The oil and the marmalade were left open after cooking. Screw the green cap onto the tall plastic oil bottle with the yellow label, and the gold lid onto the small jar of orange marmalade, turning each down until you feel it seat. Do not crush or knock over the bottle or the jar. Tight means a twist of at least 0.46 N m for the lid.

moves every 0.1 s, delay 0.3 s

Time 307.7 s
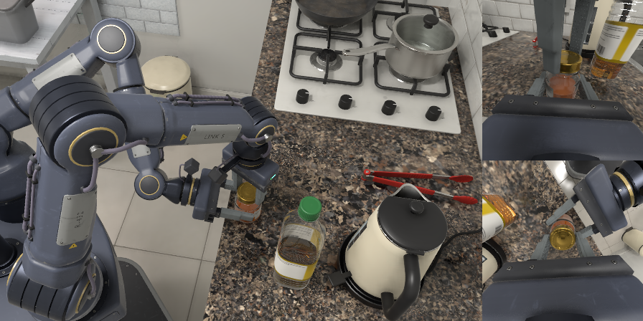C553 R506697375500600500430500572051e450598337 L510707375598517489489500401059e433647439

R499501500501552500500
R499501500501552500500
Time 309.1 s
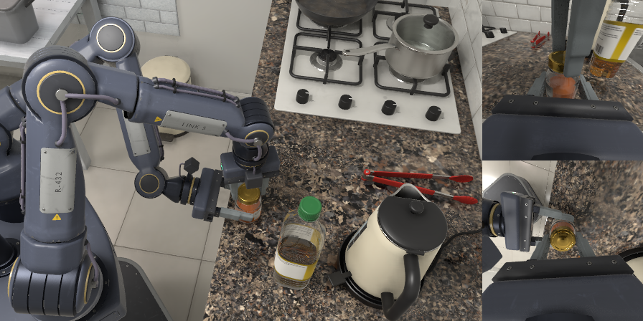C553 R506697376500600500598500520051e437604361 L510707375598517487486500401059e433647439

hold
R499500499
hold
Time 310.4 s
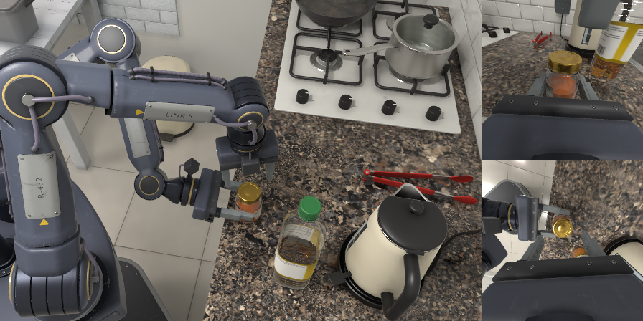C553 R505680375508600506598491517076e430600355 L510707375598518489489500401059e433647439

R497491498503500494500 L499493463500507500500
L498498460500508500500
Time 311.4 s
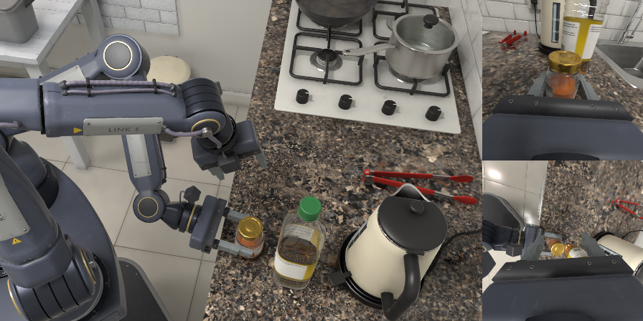C553 R502670372528594520594469514076e413594338 L510707353595518475475500403059e439649428

L499500500500500500533
hold
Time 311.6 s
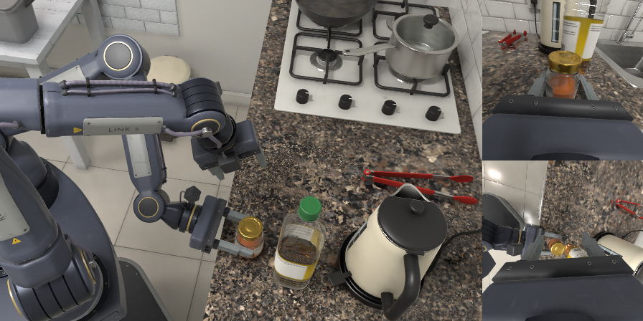C553 R502670372528594520594469514076e413594338 L510707353595517475475500403059e439649428

hold
hold
hold
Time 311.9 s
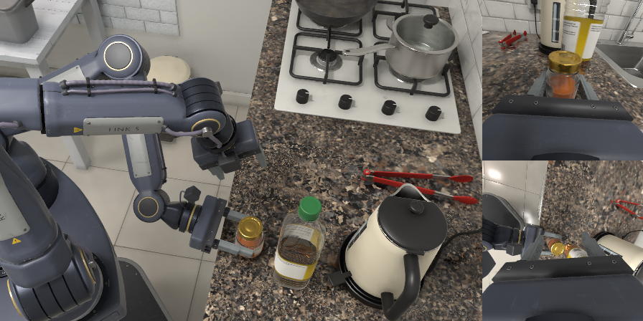C553 R502670372528594520594469514076e413594338 L510707353595517475475500403059e439650428

hold
L497499500
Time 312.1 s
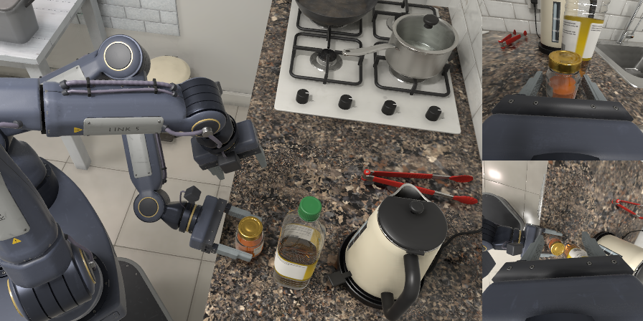C553 R502670372528594520594469514076e413594338 L510707353595517475475500403086e439650428

L490498503
L480497506
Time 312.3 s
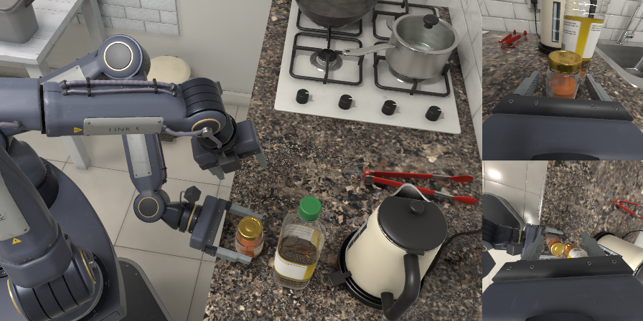C553 R502670372528594520594469514076e413594338 L510707353595517475475500403092e439650428

L470495509
L463492511
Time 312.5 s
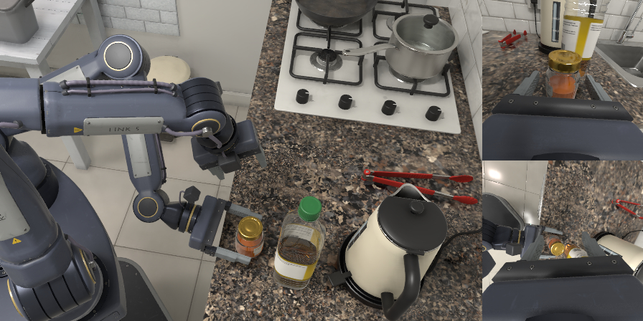C553 R502670372528594520594469514076e413594338 L509707353595517475475500403092e439650428

L461489512e491486510
L464487511
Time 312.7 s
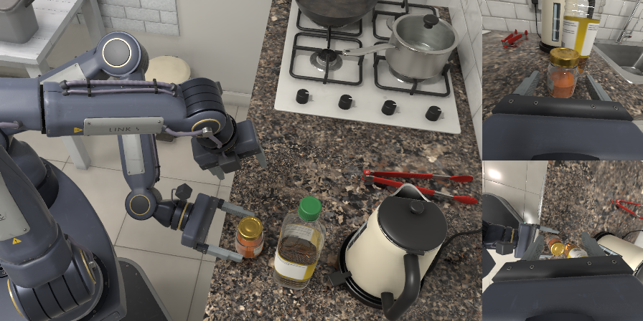C553 R502670372528594520594469514076e413594338 L504707355595517475474500403092e438649430

L472488509
L481491506
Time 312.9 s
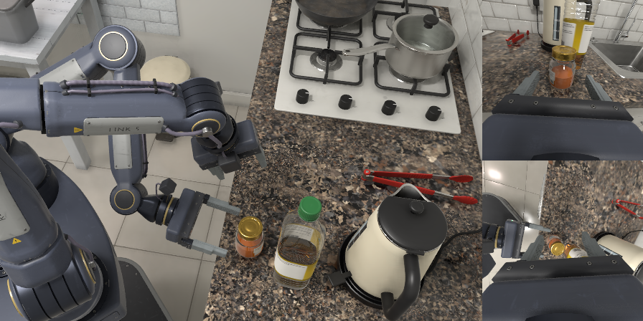C553 R502670373528594520594469514076e413594338 L496705357595517475474500403092e436647432

L490495503
L496498500
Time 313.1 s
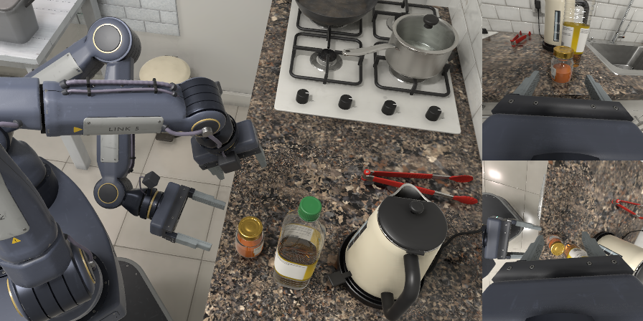C553 R502670372528594520594469514076e413593338 L488702359595517475474500403092e434643434

hold
hold
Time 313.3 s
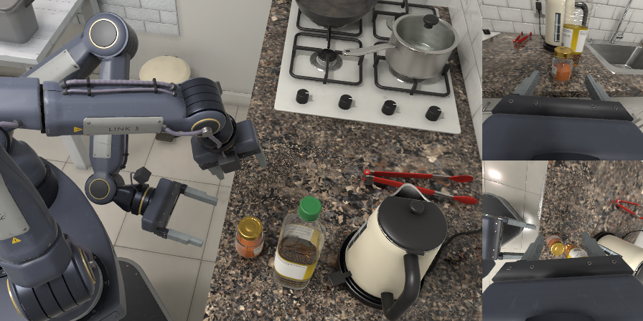C553 R502670373528594520594469514076e413593338 L485701360595517475474500403092e433642435

hold
hold
hold
L500500499
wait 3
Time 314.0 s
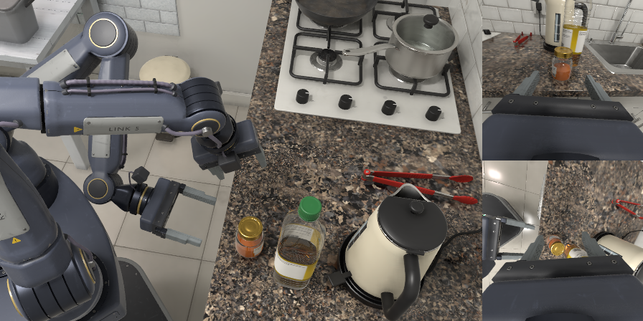C553 R502670373528594520594469514076e413593338 L485700360595517475475500403092e432641435

hold
hold
